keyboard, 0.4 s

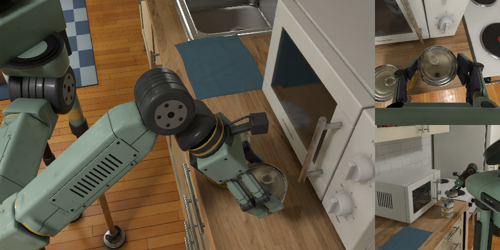R 121 527 377, 62 78 3, 6 0 -100, 84. Camera 664, 0 72 70, 100 0 0

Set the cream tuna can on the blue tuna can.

> a27 r40 w78 e10 x24
